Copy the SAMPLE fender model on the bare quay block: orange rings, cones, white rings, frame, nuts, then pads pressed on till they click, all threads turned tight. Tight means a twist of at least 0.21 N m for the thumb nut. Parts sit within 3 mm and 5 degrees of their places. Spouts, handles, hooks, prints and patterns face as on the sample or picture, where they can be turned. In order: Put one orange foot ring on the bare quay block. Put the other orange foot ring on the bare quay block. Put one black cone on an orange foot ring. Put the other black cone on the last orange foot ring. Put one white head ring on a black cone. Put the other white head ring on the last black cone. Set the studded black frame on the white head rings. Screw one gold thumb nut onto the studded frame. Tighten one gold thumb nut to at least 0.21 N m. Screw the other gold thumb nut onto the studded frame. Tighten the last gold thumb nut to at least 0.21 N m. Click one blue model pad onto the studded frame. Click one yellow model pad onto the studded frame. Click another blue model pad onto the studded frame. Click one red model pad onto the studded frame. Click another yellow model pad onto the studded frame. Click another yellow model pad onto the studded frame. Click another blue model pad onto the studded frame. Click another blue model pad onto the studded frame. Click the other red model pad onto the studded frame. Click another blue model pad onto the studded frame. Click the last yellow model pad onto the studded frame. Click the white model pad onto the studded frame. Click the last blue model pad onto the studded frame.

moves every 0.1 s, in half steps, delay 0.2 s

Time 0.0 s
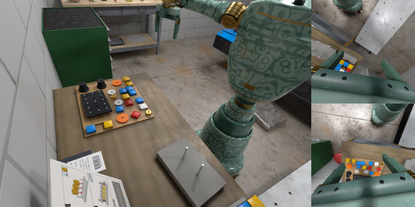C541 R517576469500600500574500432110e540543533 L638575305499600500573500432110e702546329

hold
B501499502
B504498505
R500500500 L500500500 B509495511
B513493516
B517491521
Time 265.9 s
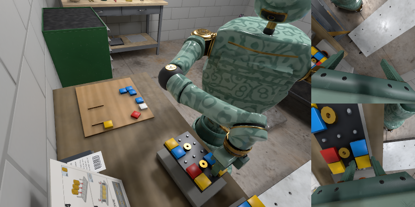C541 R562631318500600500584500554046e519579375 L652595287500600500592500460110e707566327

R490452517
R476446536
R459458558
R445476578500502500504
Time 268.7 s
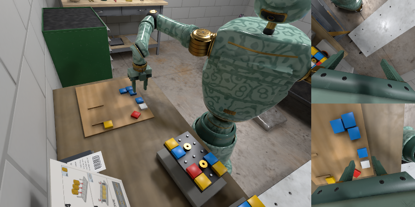C541 R484636431501600499590500544050e504565500 L652595287500600500592500460110e707566327

R473526539
R486522521
R493514509500502502500
hold
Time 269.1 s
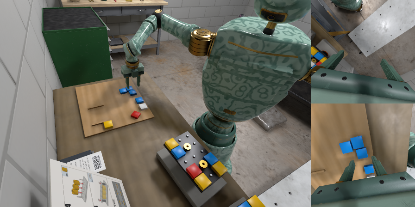C541 R477641442501600500590499543050e508566503 L652595287500600500592500460110e707566327

hold
hold
hold
hold
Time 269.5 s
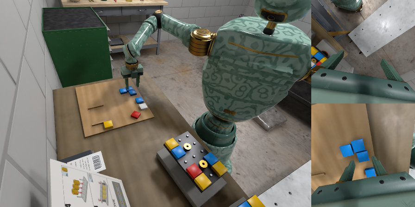C541 R476643443500600500590500543050e508566504 L652595287500600499592500460110e707566327

R500498498
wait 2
R500500500
hold
R500502500
R500512500
R500524500
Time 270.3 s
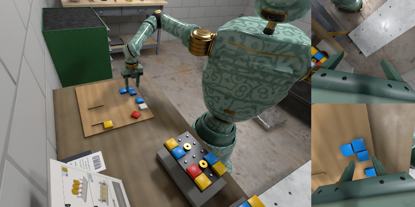C541 R476643443500600500590500543050e508566503 L652595287500600499592500460110e707566327

R502532500e493516493
R500536498
R500532500
R500524502
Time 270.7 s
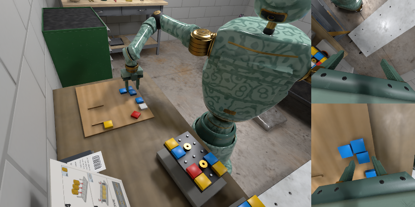C541 R476648442500600500590500543050e506568502 L652595287500600500592500460110e707567327

R502512500
R502504500
hold
hold
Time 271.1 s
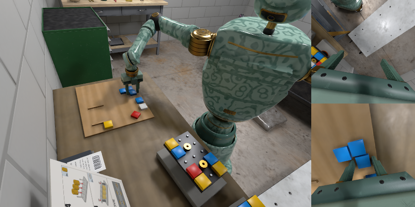C541 R476653442500600500590500543050e505569501 L652595287500600499592500460110e707566327

R500498500500500500460
R500498500500500500460
R500500500500500500463
hold
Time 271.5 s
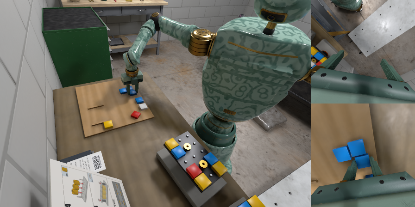C541 R476653442500600500590500543037e505569501 L652595287500600499592500460110e707566327

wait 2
R500484502
R502466498
R510452485
R518444468e493492493
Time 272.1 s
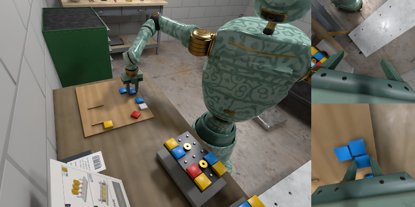C541 R476649442500600500590500543037e506568502 L652595287500600499592500460110e707566327

R529448441500498500500e476496479
R539458420500496500500e457498457
R547470409e444502439
R549476405500496498500e441508433
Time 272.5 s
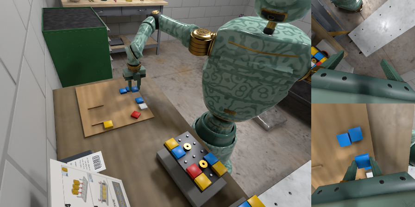C541 R483638428499600500590500544037e501566497 L652595287500600499592500460110e707566327

R549478405e442514425
R549478407500496500500
R549478405500496500500
R549478405498496500500
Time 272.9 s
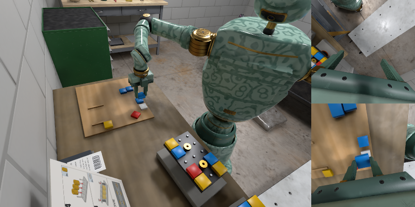C541 R492634410500600501589500546037e489569481 L652595287500600499592500460110e707567327

R547478407
R547478407500498500500
R549478405500496500500e479510383
R549478405498496500500
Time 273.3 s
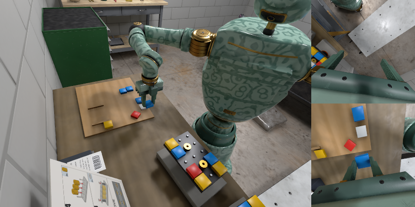C541 R502629389500600501588500548037e480574457 L652595287500600499592500460110e707567327

R547476407498496500500
R549480407
R549478405498496500500
R549478405
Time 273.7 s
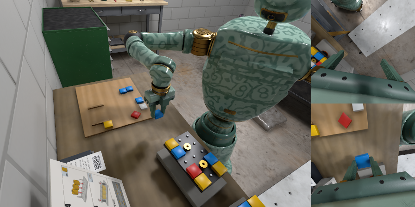C541 R512625369500600501586500550037e479574432 L652595287500600499592500460110e707566327

R547478407498496500500
R549478407
R549480407500496500500
R547482407
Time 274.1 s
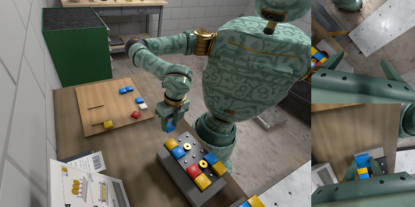C541 R524620345500600501585499553037e486572409 L652595287500600499592500460110e707566327

R547486405498496500500
R547494407
R541508418
R532522435
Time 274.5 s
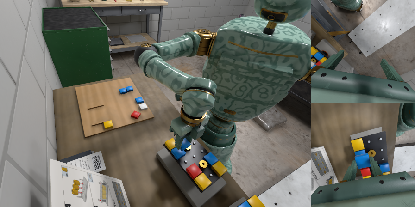C541 R533618327500600501584499555037e499570390 L652595287500600499592500460110e707566327

R516530462
R506528485
R500518496498498500500
hold
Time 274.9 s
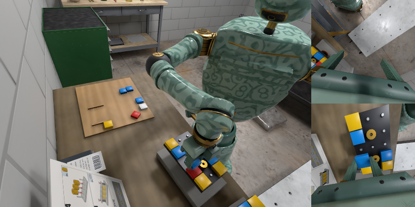C541 R538624318500600500584500555037e507573382 L652595287500600499592500460110e707566327

hold
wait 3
R500500502
R500500504
hold
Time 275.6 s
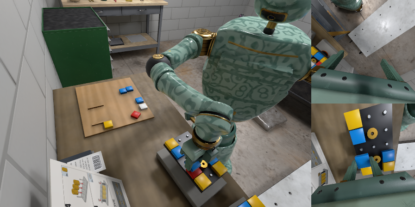C541 R538624318500600500583500555037e507574382 L652595287500600500592500460110e707566327

hold
hold
R492500513
R485504526
R481512528
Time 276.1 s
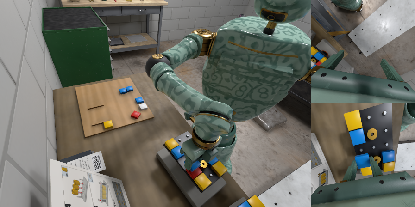C541 R537624318500600500583500555037e506574383 L652595287500600500592500460110e707566327

R486518521
R493518511
R500516504
R502516502
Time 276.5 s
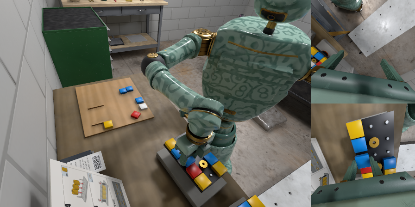C541 R534627323500600500583500555037e502576387 L652595287500600500592500460110e707566327

R500518500
hold
R500504502
hold
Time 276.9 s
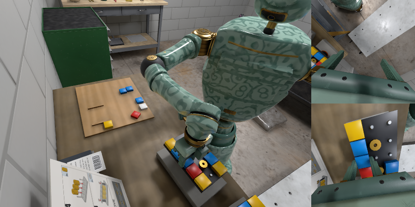C541 R534630323500600500583500555037e502578387 L652595287500600499592500460110e707566327

hold
R500512502
R500518502
R500524502
R500528502
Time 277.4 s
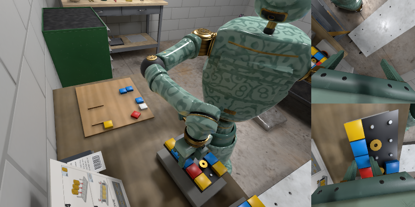C541 R534630323500600499583501555037e502578387 L652595287500600499592500460110e707566327

hold
R500528502
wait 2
R500514502
R500504502
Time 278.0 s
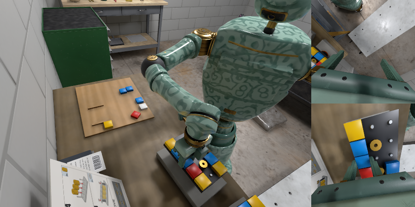C541 R534631323500600499583501555037e502579387 L652595287500600499592500460110e707566327

R502498502
R502496502
hold
hold
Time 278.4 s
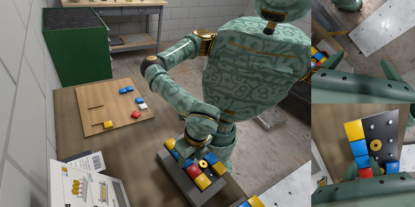C541 R534631323500600500583500555037e502578387 L652595287500600500592500460110e707566327

hold
R502496502500500500510
R502498502500500500509
R500500502
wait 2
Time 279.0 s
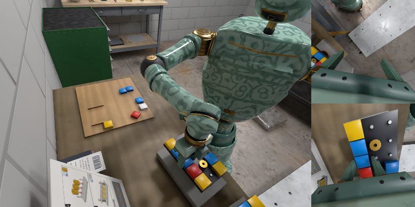C541 R534630323500600499583500555046e502578388 L652595287500600499592500460110e707566327

hold
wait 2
R500484500
R500466504
R491450523
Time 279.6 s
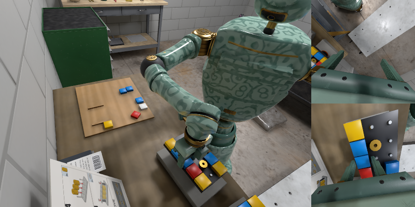C541 R534629323500600500583500555046e502577387 L652595287500600500592500460110e707566327

R479448546
R466466573500504500500
R457490594502504500504
R452508601502504500500e441510590
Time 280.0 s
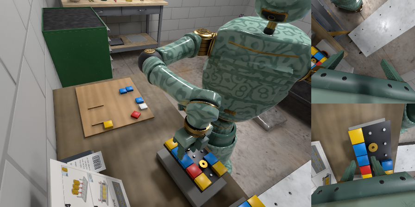C541 R531620330500600499583501555046e495571395 L652595287500600500592500460110e707566327

R452516603502504500500
R454522603502504498500
R454526601502504498500
R452528603502506500500
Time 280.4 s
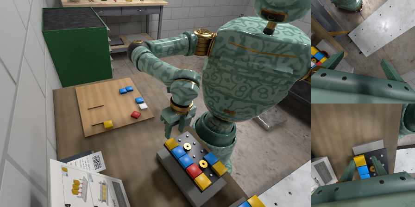C541 R522622351500600499585501552050e484574415 L652595287500600500592500460110e707566327

R452528603
R454528601500504500500
R454528601500504500500
R454526601502506500500
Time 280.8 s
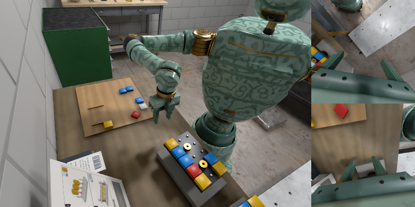C541 R512628373500600499587500550050e479575440 L652595287500600500592500460110e707566327

R454526601
R456526602502504500500
R454526601500504500500
R455526600500506500500
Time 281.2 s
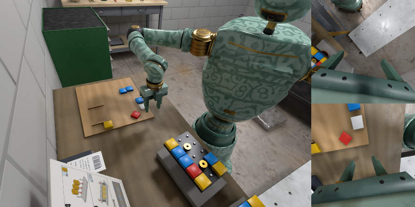C541 R501634397500600500589500546050e482572466 L652595287500600500592500460110e707566327

R455526598
R460524588502502500500e549482582
R465520577502502500500e545490565
R475514558e533490542
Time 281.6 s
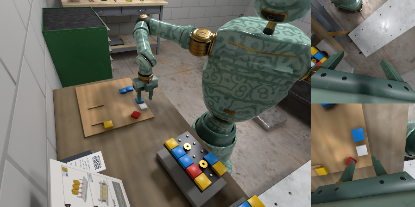C541 R492640418500600500590500544050e493566487 L652595287500600500592500460110e707566327

R484510538
R492504517500500500500
R497502506
hold
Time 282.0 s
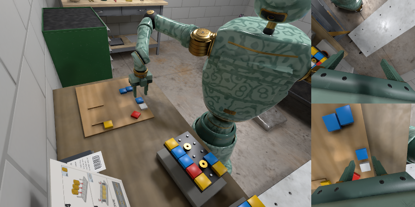C541 R488642426500600500590500543050e498564494 L652595287500600499592500460110e707566327

hold
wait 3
R500498498
hold
hold
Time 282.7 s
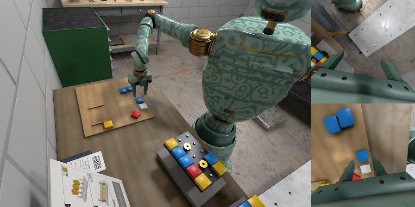C541 R488642426500600500590500543050e498564494 L652595287500600499592500460110e707566327

hold
R498512502
R498524502
R498532500
R498536500
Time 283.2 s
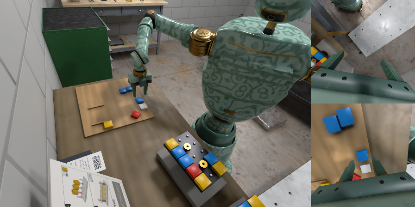C541 R488645426500600500590500544050e497565493 L652595287500600499592500460110e707566327

R498532500
R500524502
hold
R500502500
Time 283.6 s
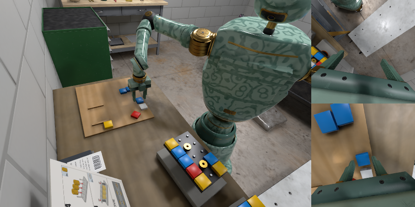C541 R487652426500600500590500544050e495566490 L652595287500600500592500460110e707566327

hold
R500500500500500500460
R502500500500500500460
R502498500500500500460
R500498500500500500490
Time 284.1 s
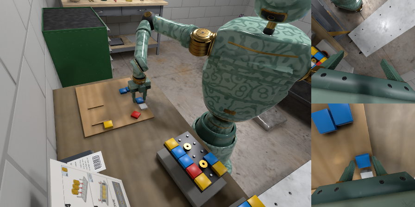C541 R487652426500600500590500543037e495566490 L652595287500600499592500460110e707566327

R500500502500500500490
R500500502500500500490
hold
hold
